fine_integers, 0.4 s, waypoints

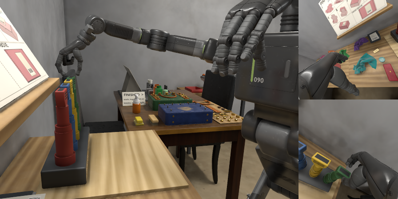R 578 -557 325, 0 0 -100, 93 -38 0, 41, tips 15 19 124, 23 74 125, 6 74 126, -10 40 66, -21 39 60. L 468 159 406, 0 0 -100, -100 0 0, 96, tips 15 12 123, 21 -106 124, 4 -106 125, -13 -107 122, -28 -104 102. Base. Camera 821 406 434, -54 -81 -22, -84 55 2
57841,-55726,32485,-26066,-17510,-11,4071,1541,1862,12404,2338,7436,12514,637,7429,12554,-984,4001,6590,-2127,3854,5956,46751,15949,40571,-22205,22217,23,9600,1507,1199,12309,2108,-10567,12423,400,-10622,12529,-1253,-10688,12155,-2814,-10439,10221,0,0,0

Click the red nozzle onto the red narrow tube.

57775,-55741,30892,-26068,-17504,-15,3269,1541,2262,12404,2338,7035,12514,637,6829,12454,-990,4008,6539,-2049,3858,5896,46764,15978,40567,-22205,22212,7,9600,1507,1197,12309,2108,-10567,12423,400,-10621,12529,-1252,-10687,12155,-2814,-10439,10221,-8,-2,1
